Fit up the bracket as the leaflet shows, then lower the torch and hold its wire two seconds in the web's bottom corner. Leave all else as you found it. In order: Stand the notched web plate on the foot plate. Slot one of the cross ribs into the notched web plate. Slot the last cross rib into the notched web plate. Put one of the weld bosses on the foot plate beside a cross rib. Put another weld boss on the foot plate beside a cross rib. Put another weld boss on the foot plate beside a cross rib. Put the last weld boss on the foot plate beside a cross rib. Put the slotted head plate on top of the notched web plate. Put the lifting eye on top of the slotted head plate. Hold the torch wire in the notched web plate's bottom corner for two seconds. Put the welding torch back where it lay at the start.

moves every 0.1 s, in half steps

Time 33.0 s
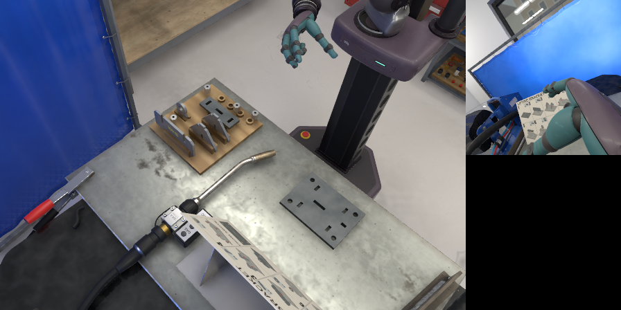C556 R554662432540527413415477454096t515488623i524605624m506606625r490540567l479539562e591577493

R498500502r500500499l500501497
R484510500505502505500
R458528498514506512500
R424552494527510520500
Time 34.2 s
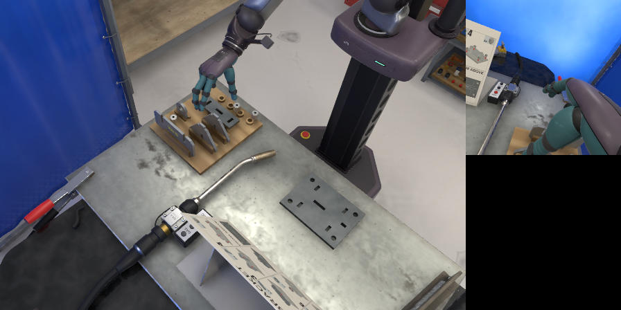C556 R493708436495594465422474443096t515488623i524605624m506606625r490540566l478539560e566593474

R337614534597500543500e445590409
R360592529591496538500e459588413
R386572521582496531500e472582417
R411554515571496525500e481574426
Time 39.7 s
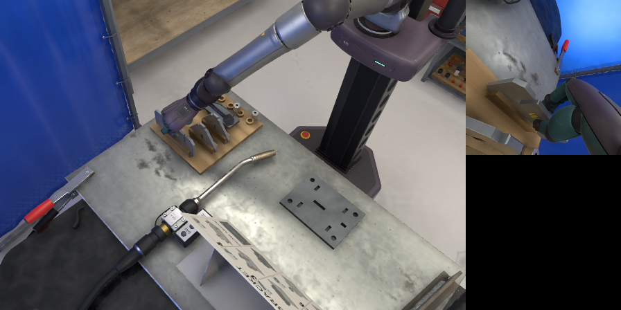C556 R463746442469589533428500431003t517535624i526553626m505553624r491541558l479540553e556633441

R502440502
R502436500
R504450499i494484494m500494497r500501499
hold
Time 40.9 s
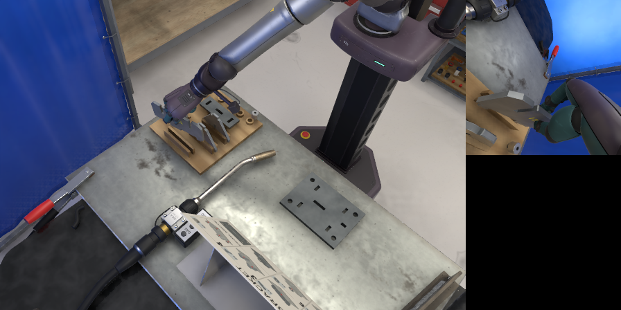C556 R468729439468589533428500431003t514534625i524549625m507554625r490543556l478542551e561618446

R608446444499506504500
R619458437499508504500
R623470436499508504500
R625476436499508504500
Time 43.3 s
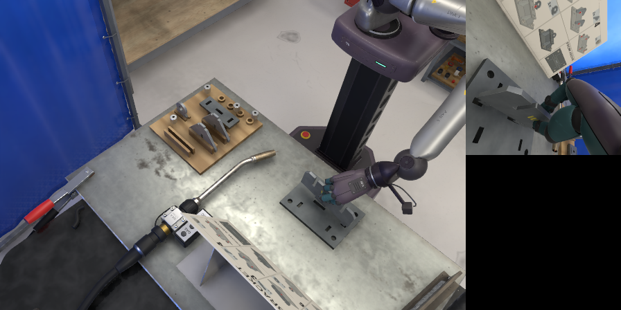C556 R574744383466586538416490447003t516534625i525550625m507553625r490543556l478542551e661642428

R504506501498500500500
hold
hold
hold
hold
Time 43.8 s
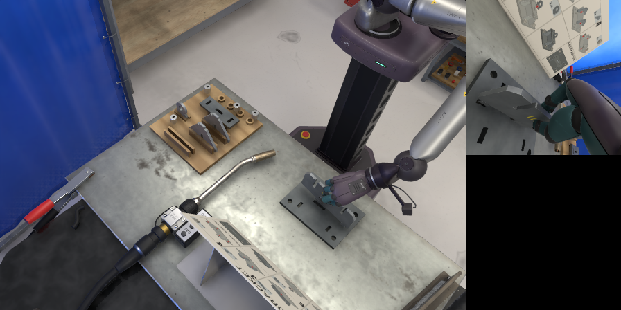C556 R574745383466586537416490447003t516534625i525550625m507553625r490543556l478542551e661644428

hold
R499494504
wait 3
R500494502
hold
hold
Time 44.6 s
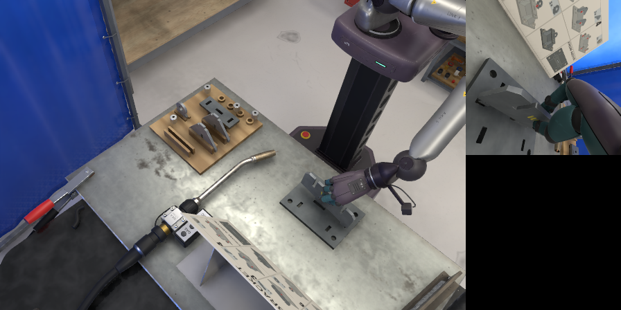C556 R574745383466586537416490447003t516534625i525550625m507553625r490543556l478542551e661644428

R498494502496496497500
R498496502495492495500
R496498501493490493500
R496500501491490493500i497491497
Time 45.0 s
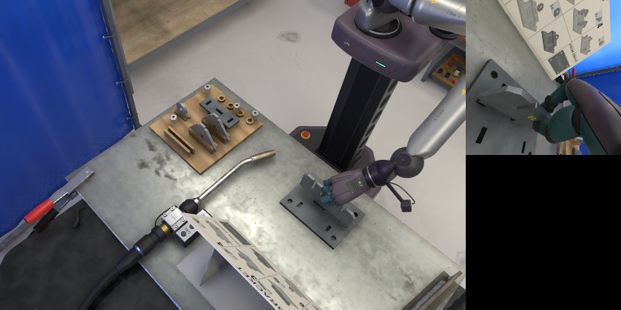C556 R573746383467588534417490444003t516534625i525549625m507553625r490543556l478542551e661643428

R495500503493492495500
R498500502
R500500502
R500502502
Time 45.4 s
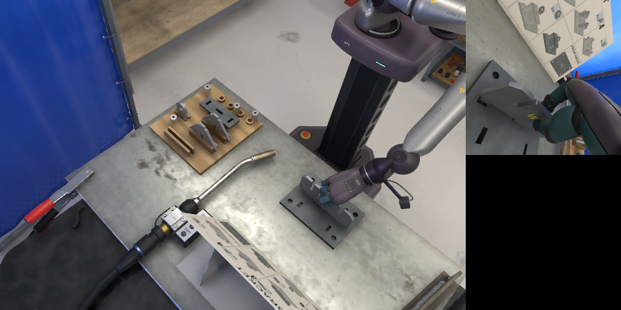C556 R572747383468590531419490442003t516535624i526551626m507554625r490543556l478542551e661642428

R502504502
R502506502t503523491i495489496
R502506502
hold
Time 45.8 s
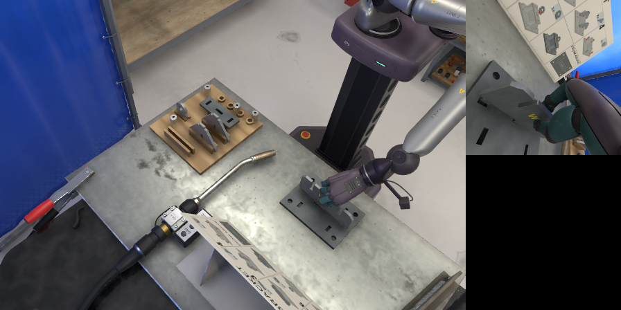C556 R572747383467590530419490442002t515535624i525551626m507554625r490543556l478542551e661643428

hold
hold
R501498504
R499492504
R501490504498498502500
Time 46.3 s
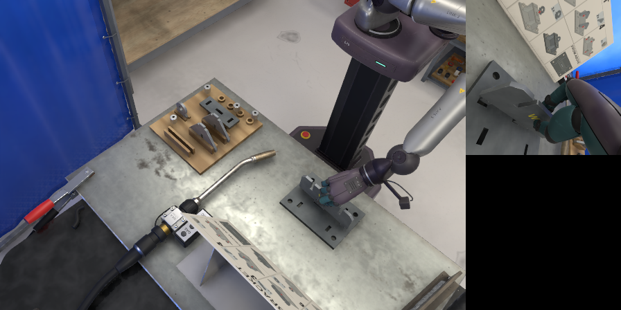C556 R573747383468590530419490442002t516535624i525551626m507554625r490543556l478542551e661642428

R501488504497496504500
R503488505495492507500
R503488505495490507500
R503490505
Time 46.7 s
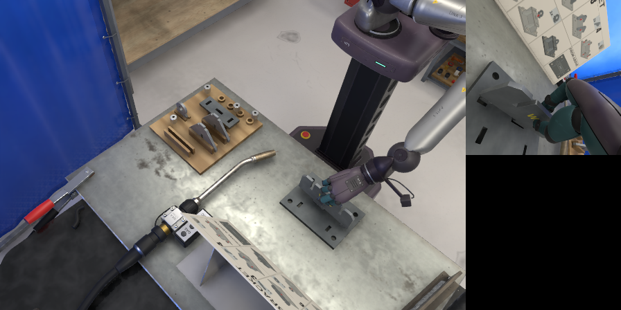C556 R573746383464589528421487440003t516535624i525551626m507554625r490543556l478542551e664644429

R501492504
hold
hold
R502496502498500498500
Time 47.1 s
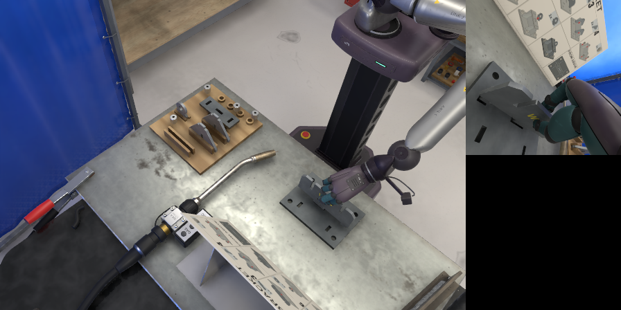C556 R573746383463589526422486439003t516535624i525551626m507554625r490543556l478542551e665645430

R502496502499498496500
R502498502
R500498502
R501500504
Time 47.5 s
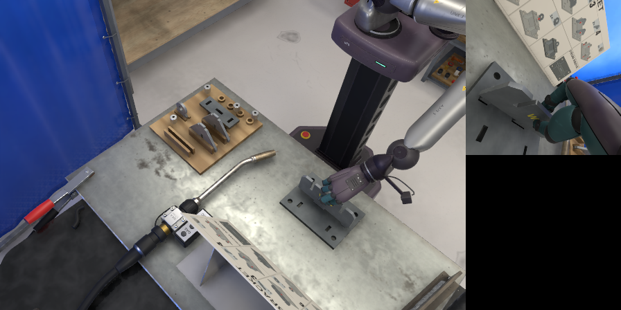C556 R573746383464590526423487438003t516535624i525551626m507554625r490543556l478542551e665644430

R501502504
R502504502
R500504502
R500502502
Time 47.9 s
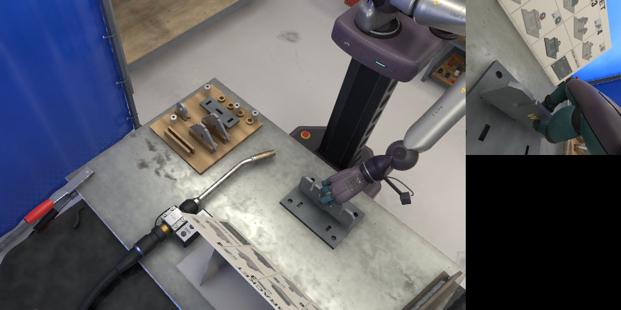C556 R573747383464590526423487438003t516535624i525551626m507554625r490543556l478542551e665645430

hold
R502496502
hold
hold
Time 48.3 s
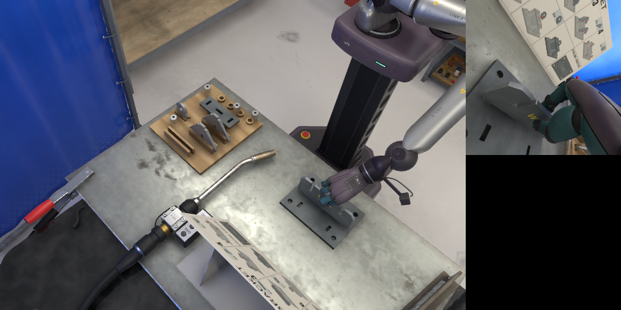C556 R573748383464590526423487438003t516535624i525551626m507554625r490543556l478542551e665646429

R500498502t503519493i497491497m499494497
R500504502t501507498i499497499m500498499
Rt500499500i500501500m500501500
Rt500497500i500503501m500503500
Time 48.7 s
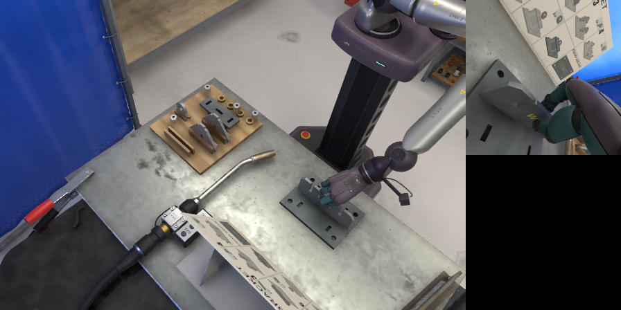C556 R573749383464590526423487438005t516534624i525552626m507555625r490543556l478542551e665647429

Rt500496500i500505501m500505500
Rt499491500i500513499m500510500r500498503l500500502
Rt499494500i499508498m500508500r500498506l501498505
Rt499499500i499509499r500499504l501496505
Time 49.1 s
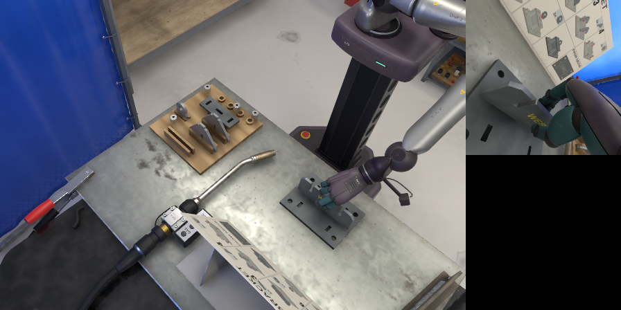C556 R573749383464590526423487438022t515526625i525561626m507564625r490541559l478541553e665647429

R499494504t500503500i499504500r500500503l501498505
R495460505i499502500r500500502l500500503
R488420510l500500503
R462404526500500498500r500500502
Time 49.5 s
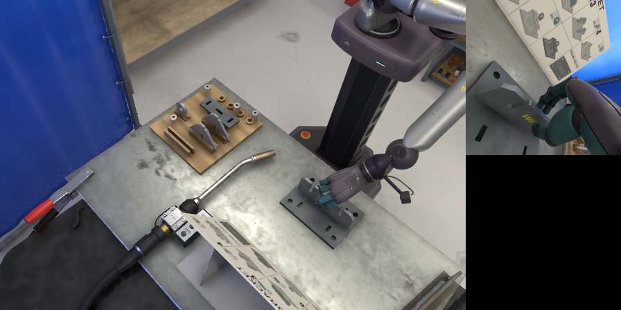C556 R573746384464590526423487438022t515528625i524565626m507565625r490541562l479539558e664643430

R432412548501498496500t500496500i500504500m499504500r500500502
R405434566501498494500t500493500i500506500m499506500r500500502
R391448574501496494500r500500502
R387460578499496494500m500503500
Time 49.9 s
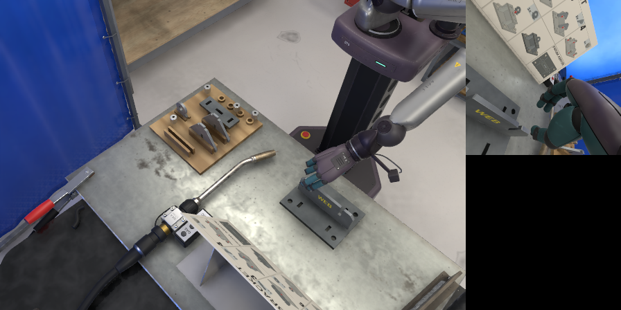C556 R560732392466591525423489437032t515523625i523570626m506571625r490541565l478539559e656629429

R385466579499496494500
R382470581499496494500
R382474581499496494500
R382476583499496494500
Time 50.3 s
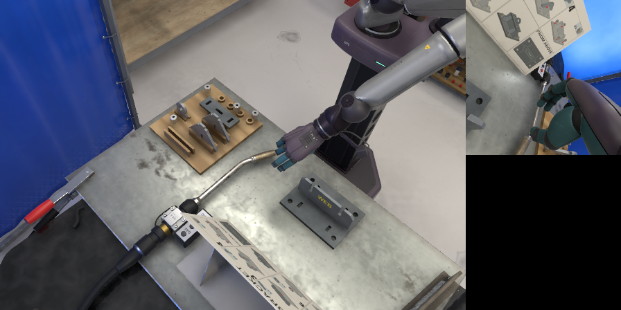C556 R541727404469592525424492435034t515522624i523571626m506572625r490541566l479539559e639620426

R382480581499496494500
R382482581501496494500e357458507
R382484581501496494500e354460518
R382486581499496492500e352464528
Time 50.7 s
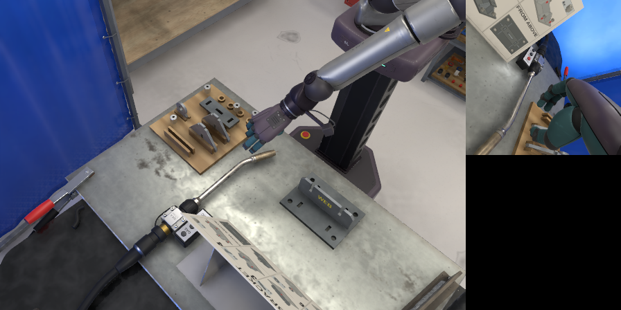C556 R522725416472593524426495433034t515522624i523571626m506572625r490541566l479539559e616613426

R382490583499496492500e350468540
R380494583e351474550
R380498583499496494500e351480560
R382506581499496494500
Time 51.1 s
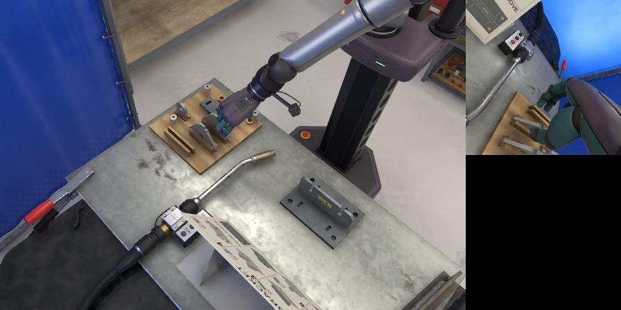C556 R503724429475594524427498432034t515522624i523571626m506572625r490541566l479539559e592609433

R387516580499496494500
R409528563
R439536543499498496500
R470530522
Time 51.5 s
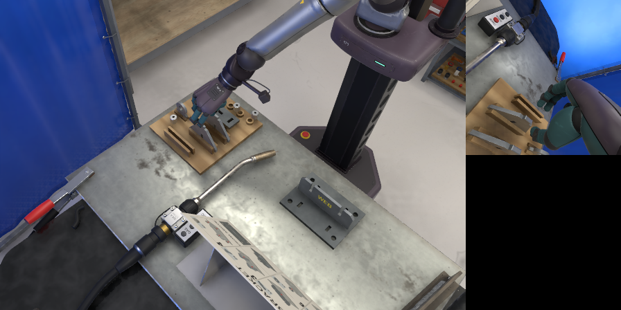C556 R487728439478595523428500431034t515522624i523571626m506572625r490541566l479539559e573610442

R488516510
hold
hold
hold
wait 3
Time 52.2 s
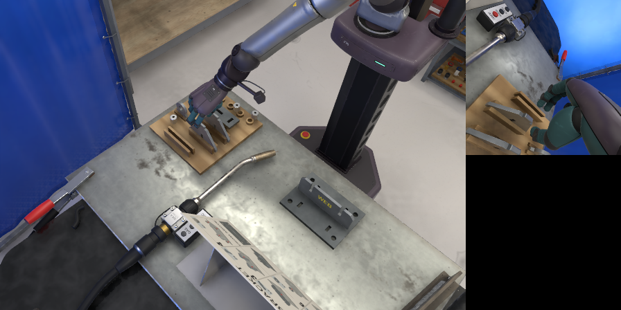C556 R486730440478595523428500430034t515522624i523571626m506572625r490541566l479539559e571612442

R502500500
hold
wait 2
R502522502t500506500i500494500m500495500
R502542502
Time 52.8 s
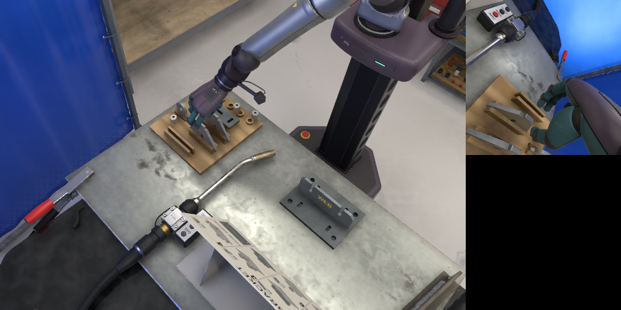C556 R486730440478595523428500430032t515523625i523570626m506571625r490541566l479539559e571613441

R502552502t500506500i500495500m500495500
R500544502t500503499i500498499m500499499
R500528502t500507498i500496499m500497499r500500499l500500499
R502516502t499504500i500495500m500495500r500499500l501500500
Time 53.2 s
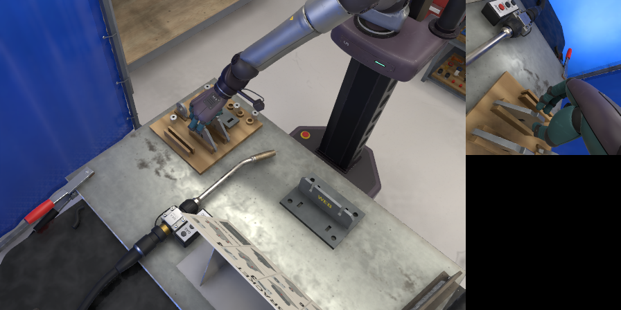C556 R486738440478595523428500430020t516530624i523564625m506566625r490541565l478539559e569620437

Rt499502501m500496501
Rt500501501i500496500m500496500r500500501l500500501
Rt500503500i500495500m500495500
Rt500505500i500495500m500495500
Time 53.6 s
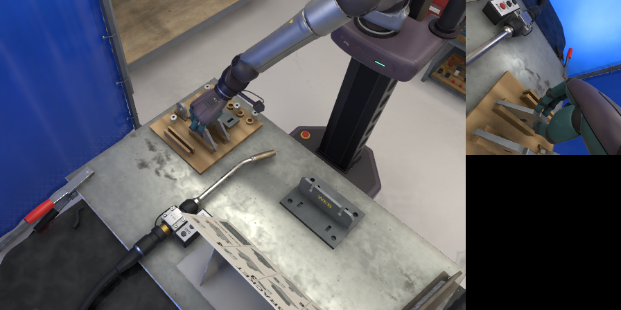C556 R486739440478595523428500430011t515533624i523558625m506560625r490540566l479539560e569621437

Ri500495500m500495500
Rt500504500i500496500m500495500
Rt500499500i500500499m500495500
Rt500504499i500497499m500499499
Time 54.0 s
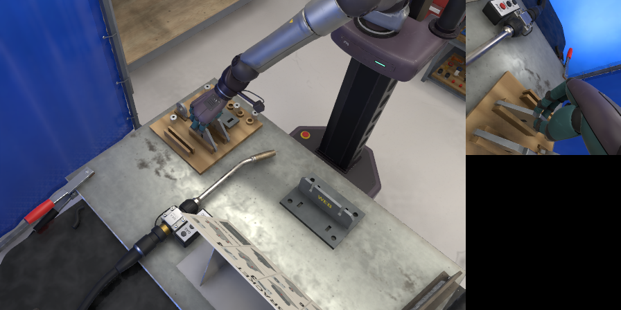C556 R486739440478595523428500430005t515535625i524556626m506555626r490540566l478539560e569621437

Rt501509497i499495498m500498498r500500498l501500498
Rt501514495i498493498m500496497r500500497l501500497
Rt501515495i498492497m500494497
Rr500500497l501500497
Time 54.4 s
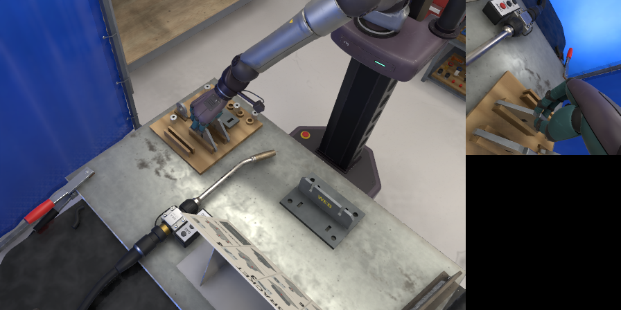C556 R486739440478595523428500430003t515537624i524555626m507555625r490540563l479539557e569621437

Rt501513496r500500497
Rr500500497l500500498
R500492502r500500497l500500498
R500480502e506488503
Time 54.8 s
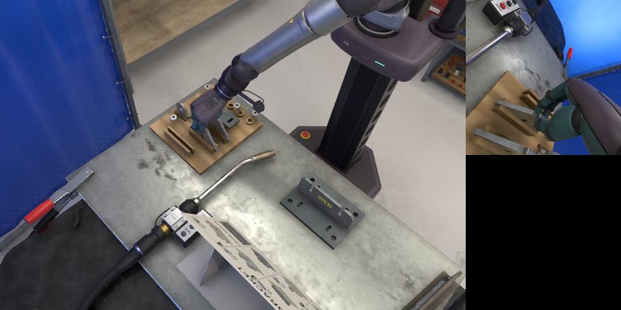C556 R486739440478595523428500430003t515537624i524555626m507555625r491540560l479539554e569621437

R500462502r500501497l500501498e510470514
R500442502e512450526
R502442502e511448532
R502456502r499501499l500501499e506462525
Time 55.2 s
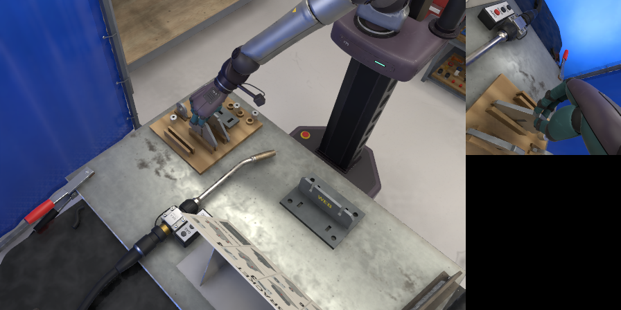C556 R486731440478595523428500430003t515537624i524555626m507555625r491541557l479540552e571615440

R502476500e502482514
Re499492506
Rt502513495r500501499l500501499
hold
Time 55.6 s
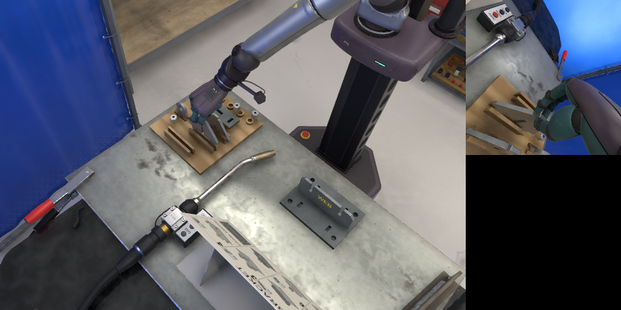C556 R486730440478595523428500430003t515537624i524555626m507555625r490542556l478541551e571613441

R504492501500498500500
R517474493500492500500
R538452479500484500500
R567442460500472502500
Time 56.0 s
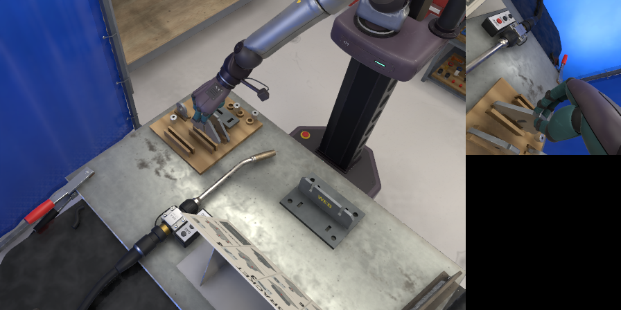C556 R489726438477595522432500427003t515537624i524555626m507555625r490542556l478542551e573610442

R592446443500460502500
R607458433500454502500
R612466430500450500500
R614472430500450500500
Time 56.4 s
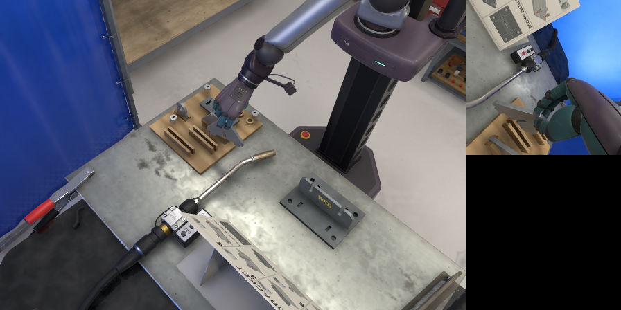C556 R505719427471595515452500412003t515537624i524555626m507555625r490542556l478542551e584601444

R614476430500448500500e557466511
R614480430500448500500e555472508
R614484428500448500500e551476510
R614484428500450500500
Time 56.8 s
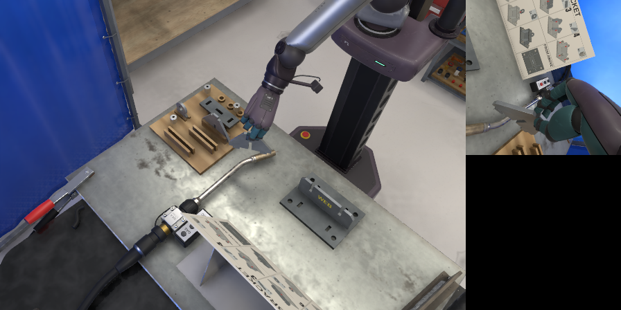C556 R523716415468594507479500402003t515537624i524555626m507555625r490542556l478542551e593596446

R614486430500450500500
R614488430500450500500
R612490430500450500500
R612492430500448500500
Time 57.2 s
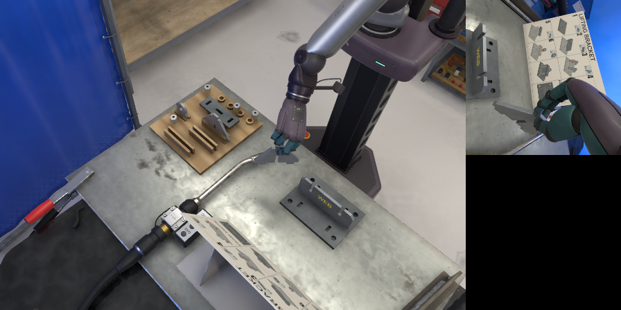C556 R541715403467594498507500400003t515537624i524555626m507555625r490542556l478542551e599592448

R612492430500448500500e533494499
R612494430500448500500
R612498430500450500500
R612502430500450500500
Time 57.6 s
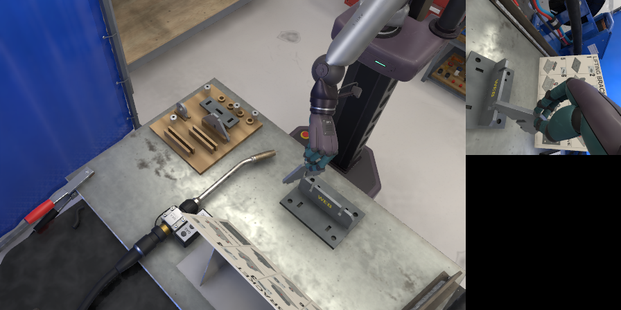C556 R559715391468594489535501406003t515537624i524555626m507555625r490542556l478542551e604592448

R612504430498450500500
R612510430498450500500
R609516434498450500500
R590530443500458500500e518532460
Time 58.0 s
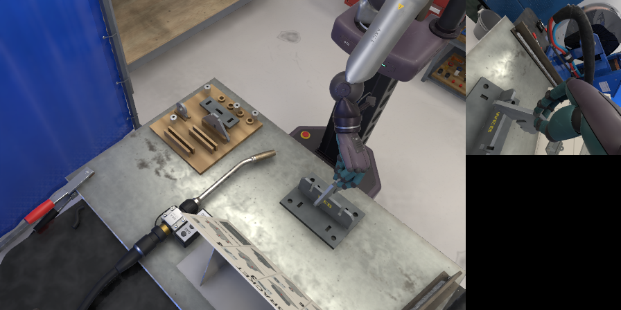C556 R577717379472594480559500419003t515537624i524555626m507555625r490542556l478542551e608594445

R569538458500468500500
R540532476500482500500
R520518491
R506504499
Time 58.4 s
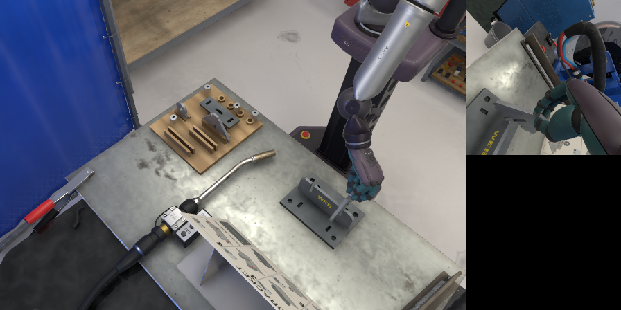C556 R584722375475594478567501426003t515537624i524555626m507555625r490542556l478542551e609598439

hold
hold
R499504506496496497500
R497512508492494497500
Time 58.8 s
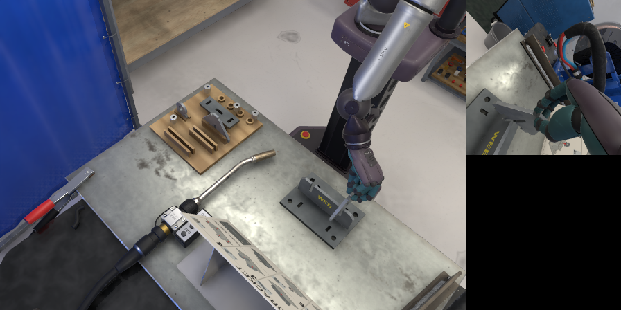C556 R584723375475594476568500427003t515537624i524555626m507555625r490542556l478542551e609599439

R497522508492494497500
R497528506
R499538504
R501550504
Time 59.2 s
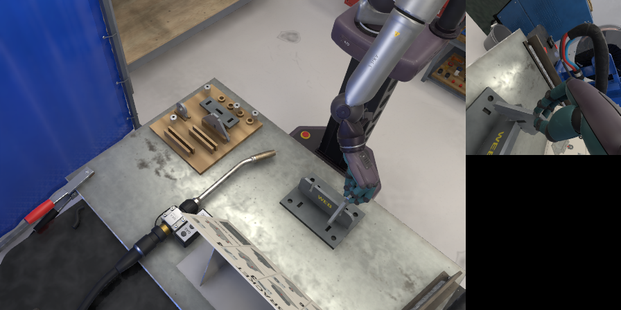C556 R584728375477594473570497428003t515537624i524555626m507555625r490542556l478542551e607602435

R502558502
R501558504
R499546504
R499534506
